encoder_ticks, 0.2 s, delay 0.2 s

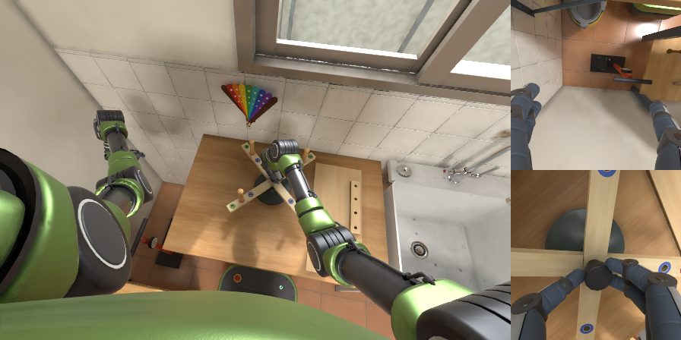R joints -26 18 68 17 -62 144, 540 19 120, -10 -16 -98, -53 -83 19, 25, tips 0 -22 145, 12 19 146, -12 22 146. L joints 41 33 51 -27 -113 -45, 443 594 158, 0 0 -100, -100 0 0, 126, tips 0 75 145, 12 -74 147, -12 -74 147. Torso joints 836. Camera 99 14 1002, 46 9 -88, 19 -98 0
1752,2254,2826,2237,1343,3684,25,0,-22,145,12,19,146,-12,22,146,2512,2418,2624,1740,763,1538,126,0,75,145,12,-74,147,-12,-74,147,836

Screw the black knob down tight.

1751,2254,2825,2233,1346,3693,24,0,-23,145,12,20,146,-12,23,146,2512,2418,2623,1740,763,1538,126,0,75,145,12,-74,147,-12,-74,147,836
